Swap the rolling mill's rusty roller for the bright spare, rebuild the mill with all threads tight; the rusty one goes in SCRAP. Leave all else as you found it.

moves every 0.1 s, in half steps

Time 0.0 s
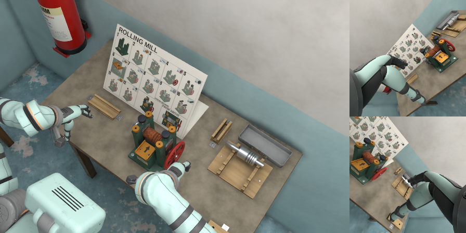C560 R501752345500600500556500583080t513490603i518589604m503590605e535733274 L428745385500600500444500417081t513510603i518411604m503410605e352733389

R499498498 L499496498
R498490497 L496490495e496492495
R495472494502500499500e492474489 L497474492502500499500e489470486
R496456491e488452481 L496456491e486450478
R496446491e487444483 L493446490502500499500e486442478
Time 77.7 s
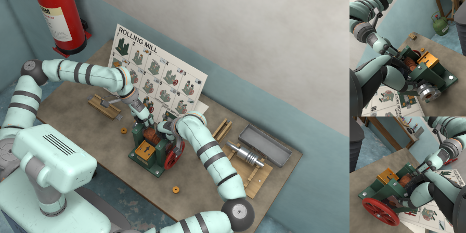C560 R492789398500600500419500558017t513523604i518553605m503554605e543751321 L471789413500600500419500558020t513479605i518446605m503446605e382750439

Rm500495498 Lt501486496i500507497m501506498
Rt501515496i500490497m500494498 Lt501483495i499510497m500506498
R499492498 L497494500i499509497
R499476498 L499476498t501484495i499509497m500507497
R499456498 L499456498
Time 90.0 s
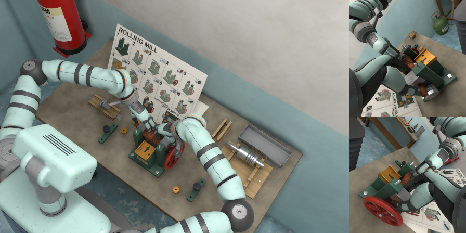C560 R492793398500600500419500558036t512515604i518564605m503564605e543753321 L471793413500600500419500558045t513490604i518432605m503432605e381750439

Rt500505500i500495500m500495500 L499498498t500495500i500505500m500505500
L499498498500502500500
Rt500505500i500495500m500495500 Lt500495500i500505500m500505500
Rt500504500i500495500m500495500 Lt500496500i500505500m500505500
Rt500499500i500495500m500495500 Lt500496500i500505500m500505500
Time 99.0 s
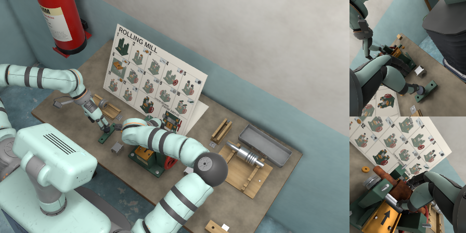C560 R481794406500600500559500581034t513515605i519562605m503563605e524727343 L429799417500600500419500558036t513485605i518437605m503436605e339746428

R506396495t505544479
R518406497
R540432501
R566466502
R583498499
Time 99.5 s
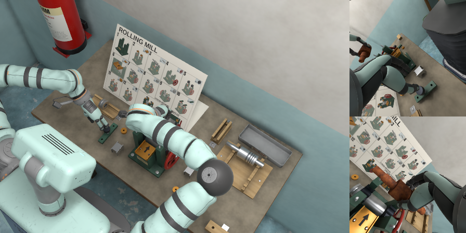C560 R490775406500600500559500581034t512515605i520561605m503563605e527720333 L428798417500600500419500558036t513485605i518437605m503436605e339746428

R590518499500502500500
R590526499
R588530498502502499500
R586530499t507544479
R589530500500502500500
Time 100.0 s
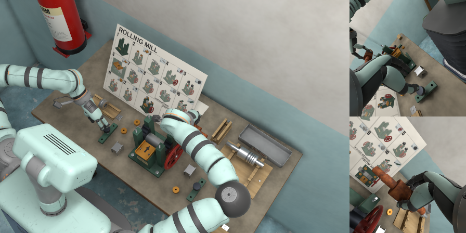C560 R515785407500600500560500580034t512515605i520561605m503563605e538731323 L429798417500600500419500558036t513485605i518437605m503436605e339746428

R589528500
R589528500502502499500
R589526500
R587526501
R586526499500502500500
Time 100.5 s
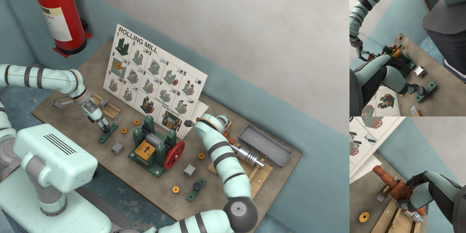C560 R540795408500600500561500580034t513515605i520562605m503562605e543740316 L429798417500600500419500558036t513485605i518437605m503436605e339746428

R587528501
R587528501502502499500
R587526501
R586526502502502499500
R586526502
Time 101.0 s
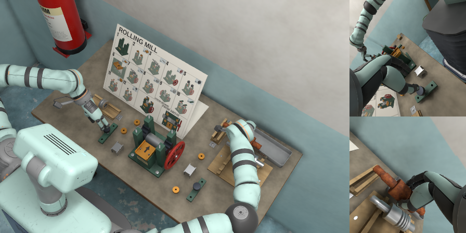C560 R566805409499600499562501578034t514515605i520561605m503562605e544749316 L429798417500600500419500558036t513485605i518437605m503436605e339746428

R583526502502502499500
R581524503
R571518503
R551510502
R528502502
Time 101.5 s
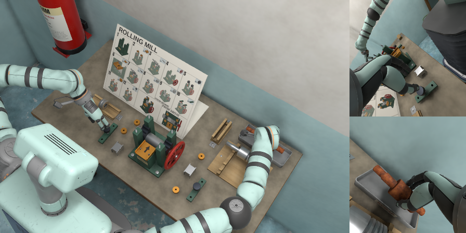C560 R588814409500600499563501578034t514515605i520561605m503562605e542759324 L429798417500600500419500558036t513485605i518437605m503436605e339746428

hold
hold
hold
R496488498
hold
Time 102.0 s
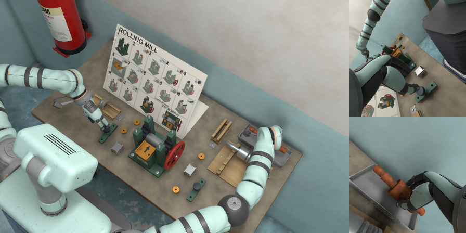C560 R589815410500600500563500578034t514515605i520561605m503562605e541760326 L429798417500600500419500558036t513485605i518437605m503436605e339746428

hold
hold
R493488497
R490488497
R490486497
hold
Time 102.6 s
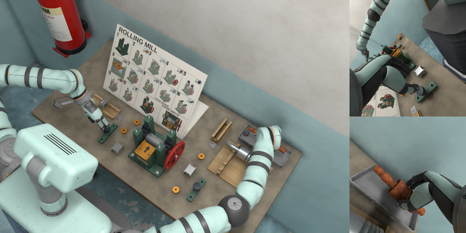C560 R588814410500600500563500578034t514515605i520561605m503562605e541759325 L429798417500600500419500558036t513485605i518437605m503436605e339746428

hold
hold
R495504494
R493518490
R493520490
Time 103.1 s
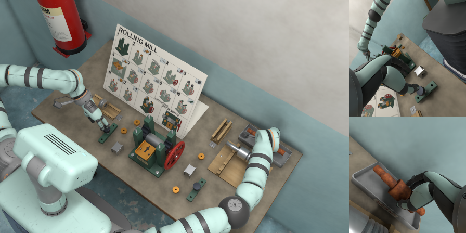C560 R588818409500600500563500578034t514515605i520561605m503562605e541761325 L429798417500600500419500558036t513485605i518437605m503436605e339746428

R495516494
R495514496
R496512495
R498504497
R496494498
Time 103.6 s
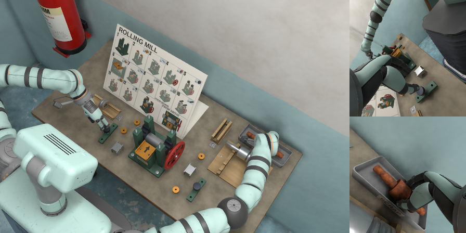C560 R588823409500600500563500578034t514515605i520561605m503562605e541764325 L429798417500600500419500558036t513485605i518437605m503436605e339746428

hold
hold
R498492497
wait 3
R496492498500498500500t504540483i497473490m501486495
R496498498t501518496i498488497m501494498
Rt500499500i501500500m500501500
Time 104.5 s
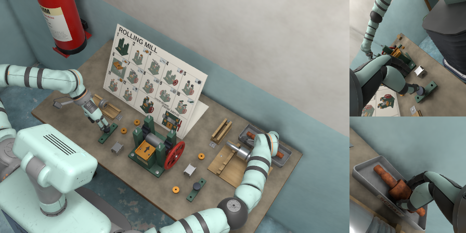C560 R588823409501600501562499578035t514514605i518562605m504562605e541764325 L429798417500600500419500558036t513485605i518437605m503436605e339746428

Ri502501500
Rt500498500i501501500m500502500
R495494496t500497500i500501500m500502500
R495476496t500494500i500503500m500505500
R495452496t500489499i499508499m500510499
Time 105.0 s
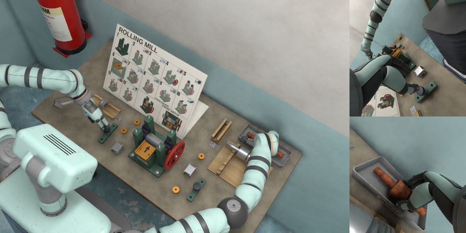C560 R588822409500600500562499578041t514512605i520566606m504566606e541763325 L429799417500600500419500558036t513485605i518437605m503436605e339746428

R494428495498500501500t499492499i498507499
R490420493t499498500i498503500m500503500
R474442484t499503500i499498500m500498500
R453472472
R433496459500498500500
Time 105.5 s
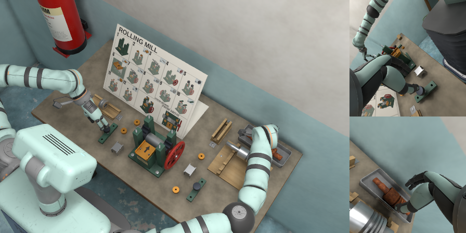C560 R582807406500600500562500578050t513508604i518570605m503571605e544754317 L429798417500600500419500558036t513485605i518437605m503436605e339746428

R420508452501496502500m500499500e515480439
R432510458m500499500
R452506471498498501500
R474504484498498501500
hold
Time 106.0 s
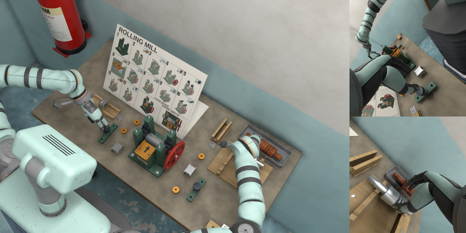C560 R567809397500600500560500580048t513509604i518570605m504569605e547751305 L429798417500600500419500558036t513485605i518437605m503436605e339746428

hold
hold
R498496497
hold
R499504498t500497500i500504500m500504500
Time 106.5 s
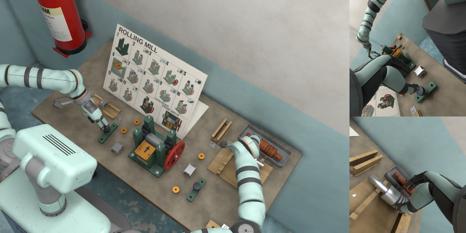C560 R567809397500600500560500580048t513509604i518570605m504569605e547751305 L429798417500600500419500558036t513485605i518437605m503436605e339746428

R497516500500498500500
R497528500500496500500t500497500
R497538500500496500500
R499538498
R499528498
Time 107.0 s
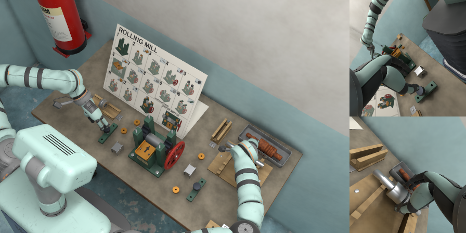C560 R567818397500600500558500581054t512506604i518573605m503573605e547755306 L429798417500600500419500558036t513485605i518437605m503436605e339746428

R498516497
R498506497
R499500498
hold
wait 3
R502498499
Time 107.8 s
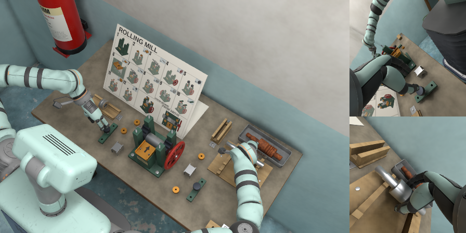C560 R567821397500600500558500581054t512506604i518573605m503573605e547757306 L429798417500600500419500558036t513485605i518437605m503436605e339746428

hold
hold
Rt500503500i500497500m500498500
Rt500506500i500494500m500495500
Ri500494500
Rt500505500i500494500m500495500
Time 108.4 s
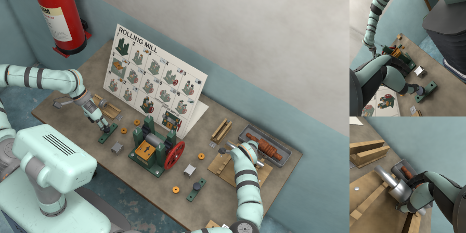C560 R567821397500600500558500581046t512510604i518569605m503569605e547757306 L429798417500600500419500558036t513485605i518437605m503436605e339746428

Rt500504500i500495500m500495500
Rt500504500i500495500m500495500
Rt500504500i500495500m500495500
Rt500499500i500501500m500495500
Rt501513498i499492499m500496499
Rt503531491i499481495m500491497
Rt505544481i499471490m500486495
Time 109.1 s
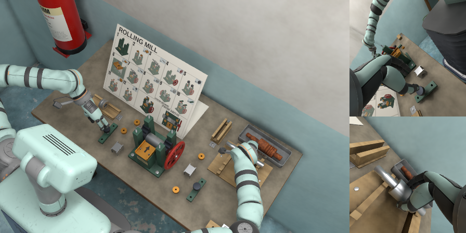C560 R567821397500600500558500581036t513515604i518563605m503563605e547757306 L429798417500600500419500558036t513485605i518437605m503436605e339746428

R500480497t505543481m500485495
R499458498t505544480i499470489m501483494
R491428501
R480400500
R460398499e497456500
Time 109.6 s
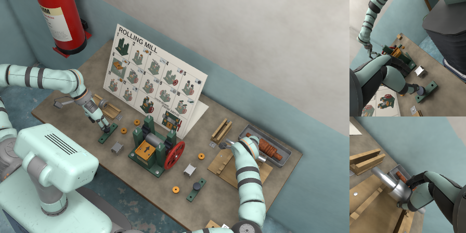C560 R566809397500600500558500581034t511515604i521561605m505563605e547751304 L429798417500600500419500558036t513485605i518437605m503436605e339746428

R439414505e495458506
R423434509t508545478m499483494e494466512
R413448509e494476519
R407456508e494480522
R404458508e491478529
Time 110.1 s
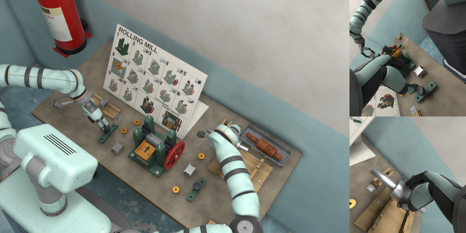C560 R546793399500600500558500581034t511515604i521561605m505563605e546742307 L429799417500600500419500558036t513485605i518437605m503436605e339746428

R404458508e487470534
R406458507t509545478e485470538
R407458508e483472542
R407460508e480472547
R407460508e478470548
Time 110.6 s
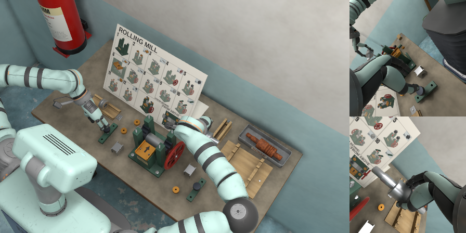C560 R520784402500600500558500581034t513515605i521562605m504563605e541734316 L429798417500600500419500558036t513485605i518437605m503436605e339746428

R409460507e471466548
R408458505e466466552
R408458505e462466553
R408462505e454462553
R410468506e454464548
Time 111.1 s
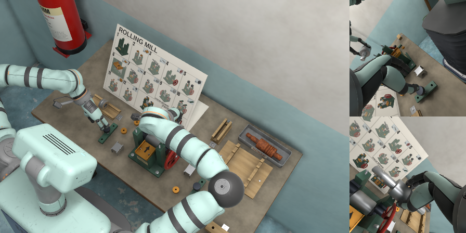C560 R494776405500600500558500581034t513515605i521562605m504563605e531724330 L429798417500600500419500558036t513485605i518437605m503436605e339746428

R423490506e460482547
R441516503e467500544
R467532499e484512529
R488534497e497520517
R498520497e503516508
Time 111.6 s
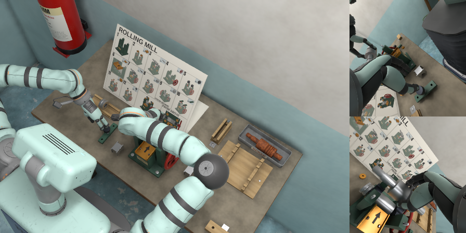C560 R481782406500600500558500581034t514515605i521562605m504563605e524723340 L428799417500600500419500558036t513485605i518437605m503436605e339746428

Re501508504
R499492496 L499496496
hold
hold
hold
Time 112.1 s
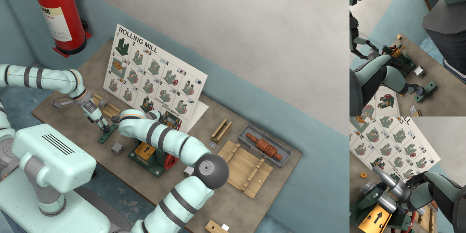C560 R481783406500600500558500581034t514515605i521562605m504563605e524724340 L428799417500600500419500558036t513485605i518437605m503436605e339746428

R502490496
R504490495
Rt507545478i496470488
hold
hold
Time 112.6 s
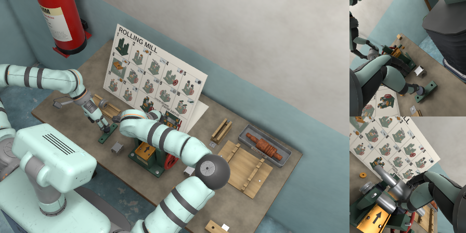C560 R481783406500600500558500581034t516515605i518562605m504562605e525724340 L429798417500600500419500558036t513485605i518437605m503436605e339746428

R499502498501498502500
R499514496501496502500i500470488m501486495
R501524494500496500500
R499526496500496500500t500545478
R499522496
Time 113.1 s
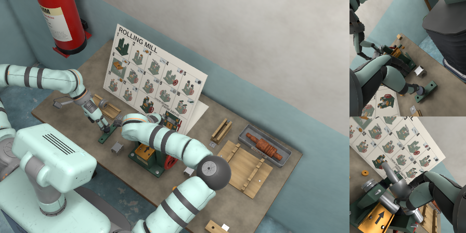C560 R481789406499600500556500583033t520515604i512562605m503560605e526729341 L429799417500600500419500558036t513485605i518437605m503436605e339746428

R499520496
R500514497t500544478i504471489
hold
Rt500544478
hold
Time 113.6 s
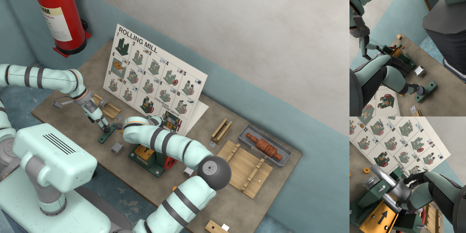C560 R481793406499600499556501583034t514514604i529560605m506562605e526731342 L429799417500600500419500558036t513485605i518437605m503436605e339746428

hold
R499494496499504498500
R501496494496510495500t504545479i488472488
R501500494495508494500
R500500497496506495500t507545479i490471488m499483494
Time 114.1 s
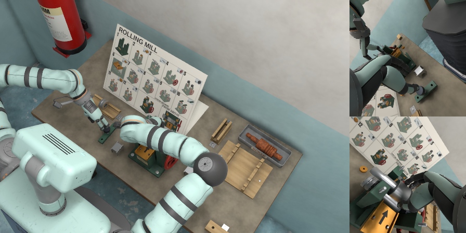C560 R481794406502600497561501579034t510515604i523561605m505564606e524729344 L429799417500600500419500558036t513485605i518437605m503436605e339746428

R500500497498504497500
R499502496
R499502496t509545478i498471488
R499504496
R499504496
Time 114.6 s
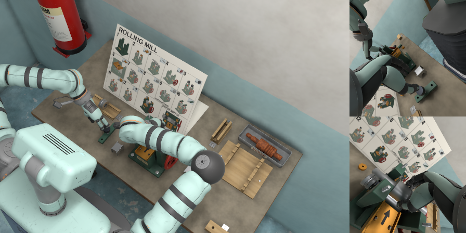C560 R481797406504600496562501578034t512515604i521561605m505562605e522730346 L429798417500600500419500558036t513485605i518437605m503436605e339746428

R499504496
R499508496i495470488
R500512497
R500492497
Rt509545478
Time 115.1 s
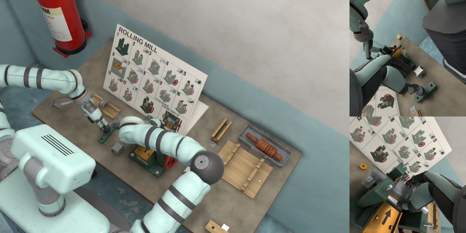C560 R481797406504600496562501578034t512515604i521562605m505563605e522731346 L428799417500600500419500558036t513485605i518437605m503436605e339746428

hold
hold
hold
hold
R499486496502502499500
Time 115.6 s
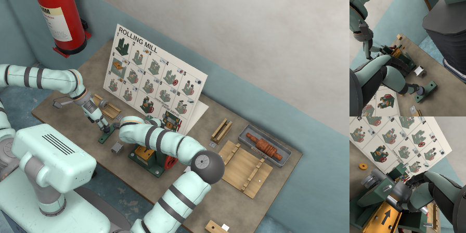C560 R481797406504600496562501578034t513515604i521562605m505563605e522730346 L429798417500600500419500558036t513485605i518437605m503436605e339746428

R499480496
R499482496
R499488496500502500500
hold
hold
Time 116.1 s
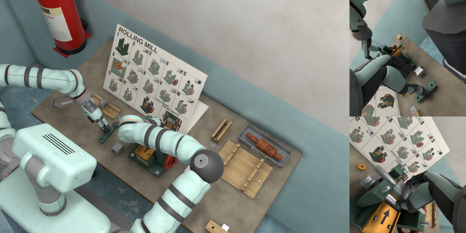C560 R481796406504600496563501577034t515515604i520562605m505562605e522729346 L429798417500600500419500558036t513485605i518437605m503436605e339746428

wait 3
R498490497
hold
R499490496
hold
hold
R499492496502496503500
R499494496505492506500
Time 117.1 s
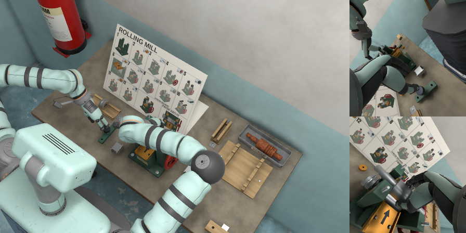C560 R481796406503600497561501579034t515515604i520562605m505562605e522729345 L429799417500600500419500558036t513485605i518437605m503436605e339746428

R499498496506490505500
R502500496506490505500i497469487m499486495
R502502496504490505500
R500502497
R499504496i502471489m501486495
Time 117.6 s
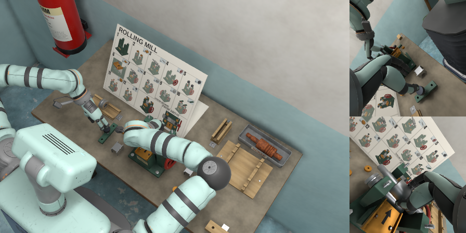C560 R481798406499600500555500583034t517515604i513562605m503561605e527734343 L429799417500600500419500558036t513485605i518437605m503436605e339746428

R499504496
R502506496t503545478
hold
hold
hold
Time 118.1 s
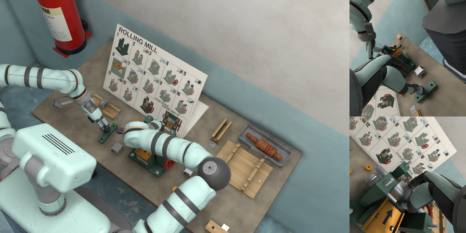C560 R481800406499600500555501584034t514515604i514562605m504562605e527735343 L429799417500600500419500558036t513485605i518437605m503436605e339746428

R499494496t504544479
R499498496t502529491i502482495m500491497 L499494496
R499498496500500500500t501505500i500497500m500498500 L499490496
Rt501499500i500501500m500501500 L499488496
Rt501499500i499501500m500501500 L500484497
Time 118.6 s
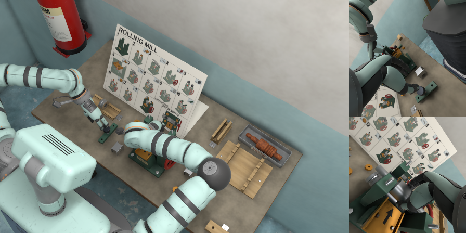C560 R481800406499600500555501584038t514513605i514564605m503564606e527735343 L428797417500600500419500558036t513485605i518437605m503436605e339745428

Rt500499500i499501500m500501500 L500480497
Rt500498500i499502500m500502500 L500478497
R500490497t500492499i500507500m501507500 L502480496
R500474497t499494500i501507500 L504484495
R500450497t499497500i502504500m500503500 L505488494
